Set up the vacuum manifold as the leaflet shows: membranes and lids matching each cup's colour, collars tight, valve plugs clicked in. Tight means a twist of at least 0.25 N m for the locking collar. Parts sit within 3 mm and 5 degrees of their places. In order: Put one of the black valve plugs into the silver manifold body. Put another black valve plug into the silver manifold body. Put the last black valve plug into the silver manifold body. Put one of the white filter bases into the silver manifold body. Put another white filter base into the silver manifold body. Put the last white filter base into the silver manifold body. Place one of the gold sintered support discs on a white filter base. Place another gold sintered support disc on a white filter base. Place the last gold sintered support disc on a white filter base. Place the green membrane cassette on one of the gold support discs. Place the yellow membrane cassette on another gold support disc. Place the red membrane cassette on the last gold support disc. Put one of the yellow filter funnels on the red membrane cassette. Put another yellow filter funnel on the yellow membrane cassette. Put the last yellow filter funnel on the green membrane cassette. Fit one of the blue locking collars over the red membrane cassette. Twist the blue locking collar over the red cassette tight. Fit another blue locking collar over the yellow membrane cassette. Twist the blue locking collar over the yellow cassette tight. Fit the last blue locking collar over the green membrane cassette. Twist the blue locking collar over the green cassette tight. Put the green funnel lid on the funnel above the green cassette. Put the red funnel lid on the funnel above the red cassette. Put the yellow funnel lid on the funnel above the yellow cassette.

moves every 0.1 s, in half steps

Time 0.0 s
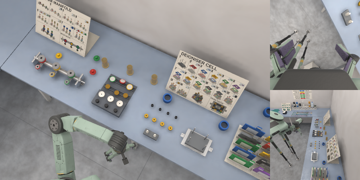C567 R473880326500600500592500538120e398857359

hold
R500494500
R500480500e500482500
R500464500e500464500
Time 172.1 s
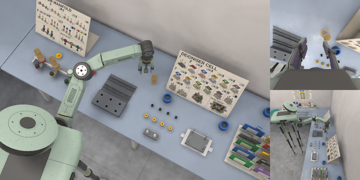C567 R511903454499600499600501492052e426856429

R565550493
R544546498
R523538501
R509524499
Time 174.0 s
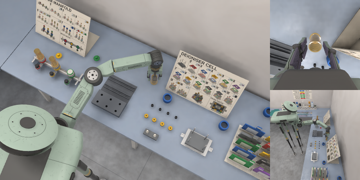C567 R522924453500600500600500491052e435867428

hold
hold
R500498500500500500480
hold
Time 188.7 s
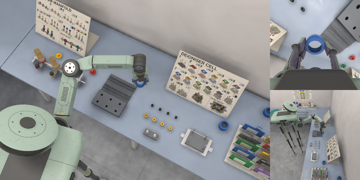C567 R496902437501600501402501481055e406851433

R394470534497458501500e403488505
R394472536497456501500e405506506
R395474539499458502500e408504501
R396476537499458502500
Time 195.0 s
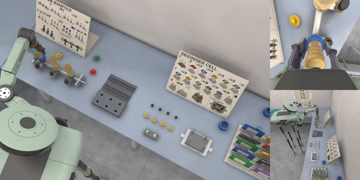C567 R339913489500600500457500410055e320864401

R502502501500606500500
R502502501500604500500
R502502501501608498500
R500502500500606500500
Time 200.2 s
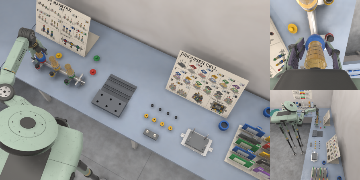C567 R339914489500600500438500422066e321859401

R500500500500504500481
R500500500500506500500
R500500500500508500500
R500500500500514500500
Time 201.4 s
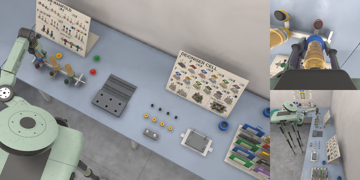C567 R339914489500600500408500539055e320863401

R502500501500604500500
R502500501500608500500
R502498501500606500500
R502498501498606499500
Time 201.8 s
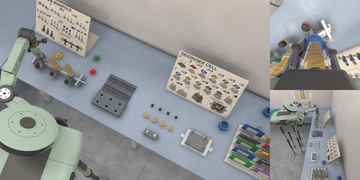C567 R339914489500600500463500593055e320866402

R503498499498606499500
R503498499498606499500
R503498499498606499500
R503498499498608499500
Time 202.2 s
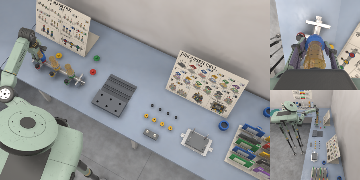C567 R339914489500600500539500592055e319868402

R501498498500604500500
R501498498500608500500
R501498498500608500500
R500498500500602500500
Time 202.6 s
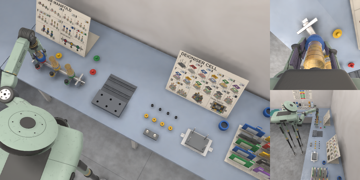C567 R339914489500600500593500538055e319870403

R500498500500588500500
R500498500499570502511
R500498500500538500500
R500498500500508500500
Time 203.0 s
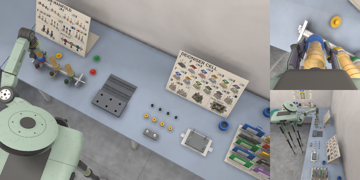C567 R339914489500600500600500497062e319871403

R500500500499492502500
R500500500499484502500
R500500500500466500500
R500500500500444500500
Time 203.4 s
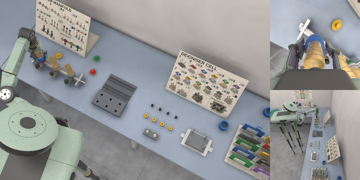C567 R339914489500600500599500516066e319870403

R500500500500418500500
R500500500500400500500
R500500500500394500500
R500500500500392500500
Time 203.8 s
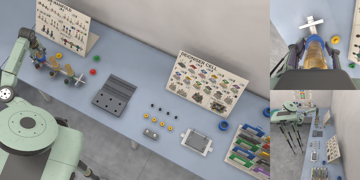C567 R339914489500600500563501578066e320869403

R500500500500388500500
R500500500500390500500e500500500
R500500500500392500500
R500500500500392500500
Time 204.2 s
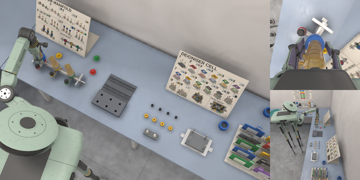C567 R339914489500600499487501599066e320868403

R500500500500390500500
R500500500500392500500
R500500500500392500500
R498498499500392500500
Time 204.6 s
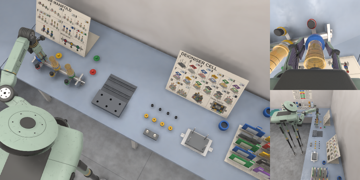C567 R339914489500600500420500560066e320866402

R500500500500392500500
R500500500500390500500
R500500500500390500500
R500500500500388500500
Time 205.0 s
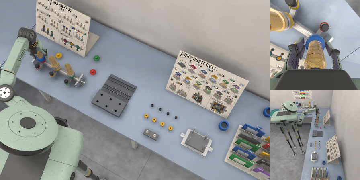C567 R339914489501600500402501483066e320863401

R500500500500392500500
R500500500500394500500
R500500500500410500500
R500500500500432500500
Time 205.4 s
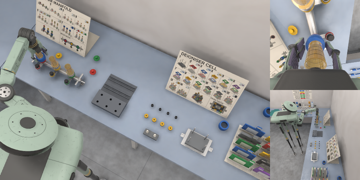C567 R339914489500600500437500422066e321860401

R500500500500460500500
hold
R500498500500498500500
hold
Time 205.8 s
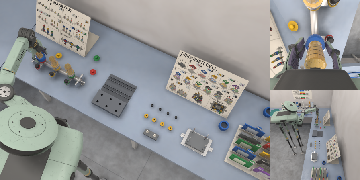C567 R339913489500600500447500415066e321859401

R500500500500502500481
R500500500500504500500
R500500500500506500500
R500500500500508500500
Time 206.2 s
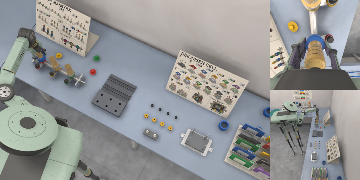C567 R339913489500600500444500417056e321859401

R502500501500514500500
R502500501500532500500
R502500501500554500500
R500500500500574500500
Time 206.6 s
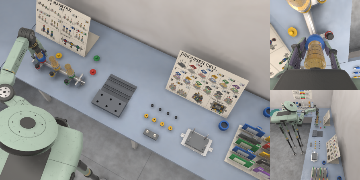C567 R339914489500600500422500437055e321860401

R500500500500592500500
R502500501500600500500
R502500501500600500500
R502500501500600500500
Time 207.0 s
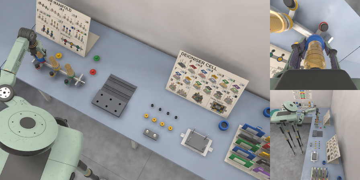C567 R339914489500600500400500504055e320863401

R502500501500602500500
R502500501500602500500
R502500501500602500500
R502500501500602500500
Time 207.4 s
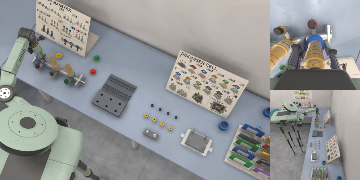C567 R339914489500600500429500571055e320865402

R502500501500602500500
R502500501500602500500
R502500501500598500500
R502500501500586500500
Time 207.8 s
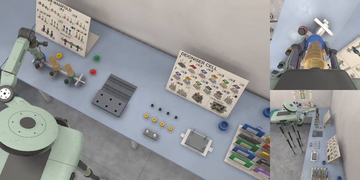C567 R339914489500600500494500600055e320867402

R502500501500570500500
R502498501500560500500
R502498501500558500500
R502498501500556500500
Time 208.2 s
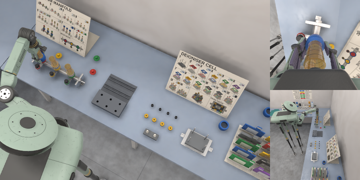C567 R339914489500600500538500592055e320868402

R502498501500554500500
R502498501500554500500
R502498501500556500500
R502498501500556500500
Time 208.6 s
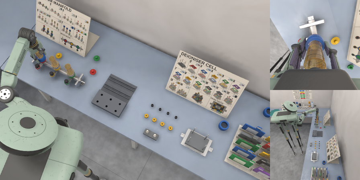C567 R339914489500600500572500570055e319869403

R502498501500554500500
R502498501500556500500
R502498501500556500500
R500498500500556500500
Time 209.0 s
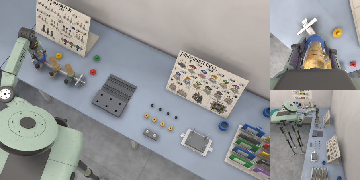C567 R339914489499600500593501538056e320870403

R500500500500492500500
hold
R500500500
hold
hold
